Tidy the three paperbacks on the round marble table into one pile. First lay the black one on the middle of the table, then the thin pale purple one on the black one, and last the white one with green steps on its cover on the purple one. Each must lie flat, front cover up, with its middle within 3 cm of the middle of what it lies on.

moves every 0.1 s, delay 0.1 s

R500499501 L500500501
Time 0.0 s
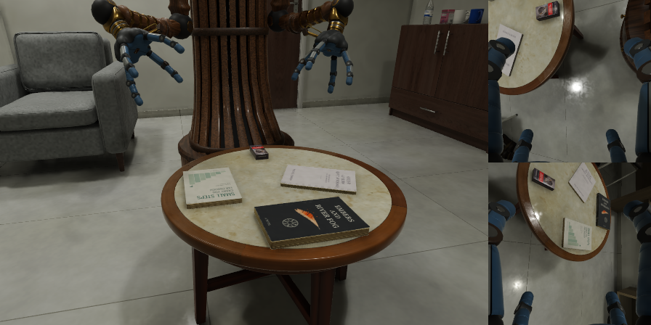C523 R430535504562566459462480410195t500390679i609500679m500609679r391500679e428499627 L567546557470587462422501563196t500610679i610500679m500390679r390500679e538493674

Li503500499r497500499
Li513500495r487500495
L500499500i523500489r477500489
Li529500483r471500483
Li523500484r477500484
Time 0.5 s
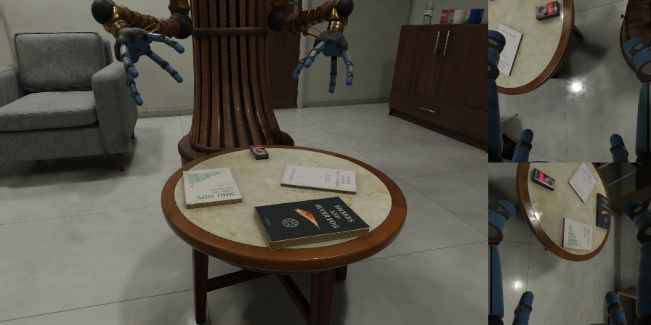C523 R430535504562566459462480410195t500390679i609500679m500609679r391500679e428499627 L567546557470587462422501563196t500610679i626500672m500390679r374500672e538493674

Li515500489r485500489
Li508500494r492500494
hold
Lt500499500m500501500
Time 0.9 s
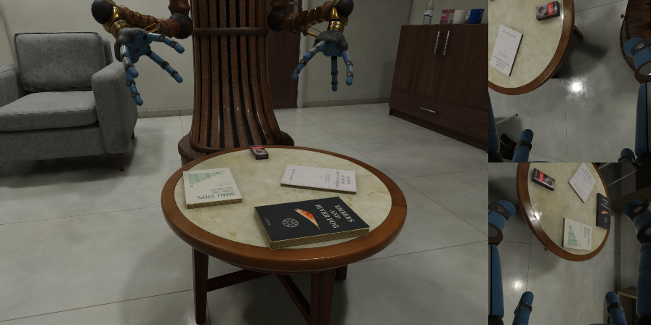C523 R430535504562566459462480410195t500390679i609500679m500609679r391500679e428499627 L567546557470587462422501563196t500610679i646500658m500390679r354500658e538493674

R503497496500501501500t500506500i494500500m500494500r506500500 L499497495499502499500t500494500m500506500
R507493488500502502500t500512500i489500500m500489500r511500500 L498493487498504497500t500489500m500512500
R513487478500503504500i489500500m500489500r511500500 L496487475498507494500t500489500m500512500
R519481470500504505500t500509500i489500500m500489500r511500500 L493482464497510492500t500491500m500511500
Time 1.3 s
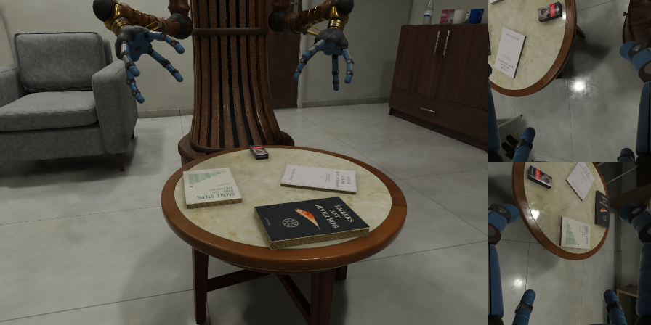C523 R432533500560568458460479411182t500399679i601500679m500601679r399500679e428499626 L567544552471588461425504566183t500601679i645500659m500399679r355500659e539494672

R522478465500505506500t500506500i490500500m500490500r510500500 L492479457496512490500t500494500m500510500
R524477463500505506500t500505500i496500500m500496500r504500500 L492478455496513490500t500495500m500504500
R524477462500505506500t500505500i496500500m500496500r504500500 L492477455496513490500t500495500m500504500
R523477462500506507500t500499501i494500501m500494501r506500501 L492477455496513490500t500502500i501500499m500505500r499500499
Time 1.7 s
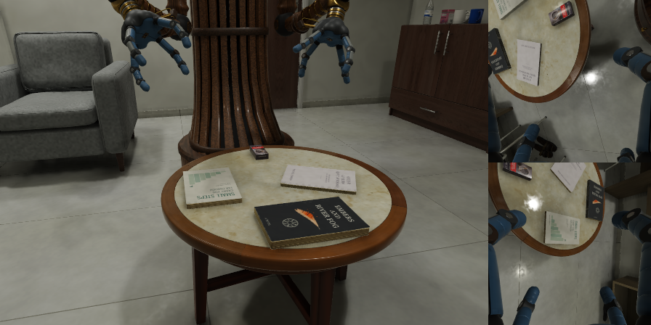C523 R442524484551573454456476413165t500407679i592500679m500592679r408500679e428500616 L564535533477589461440518578164t500593679i645500659m500409679r355500659e545498658

R523476462500506507500t500509502i478500501m500478501r522500501 L492477455496513489500t500492502i498500501m500521501r502500501
R524476462499506506500t500501499i500500499m500500499r500500499 L492477454496513489500t500499500i501500499m500501500r499500499
R524477462499506506500t500508500i492500500m500492500r508500500 L491477455497513490500t500493500m500506500
R524477462499506506500t500497499i511500499m500511499r489500499 L492477455497513490500t500501498m500490499
